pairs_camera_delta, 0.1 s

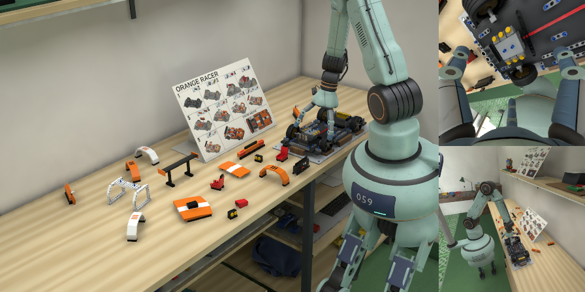R 364 -64 1935, -15 92 36, 97 21 -13, 142, tips 0 -82 146, 70 41 146, -71 41 146. Base. Camera 928, -5 -89 -45

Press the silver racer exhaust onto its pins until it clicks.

position x=+17 y=+5 z=+0 rotation rx=-0.6 ry=-9.5 rz=-0.8 thumb thumb_x=+0 thumb_y=+0 thumb_z=+0 index index_x=+0 index_y=+0 index_z=+0 middle middle_x=+0 middle_y=+0 middle_z=+0 | base forward=+0 left=+0 turn_left=+0.0
